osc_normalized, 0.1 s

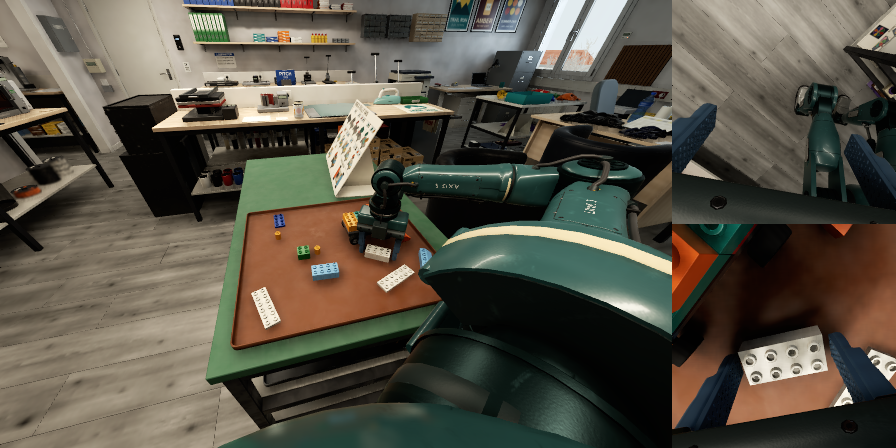R 325 -437 882, -1 0 -100, -89 -45 1, 74. L 271 331 1023, 1 0 -100, 1 -100 0, 110. Base. Head -44 37. Camera 92 -60 1297, 57 -55 -60, -69 -72 0

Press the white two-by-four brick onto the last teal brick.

[0.000, 0.000, 0.000, 0.000, 0.000, 0.000, 0.37, 0.000, 0.000, 0.000, 0.000, 0.000, 0.000, -1.00, 0.000, 0.000, 0.000, 0.000, 0.000]
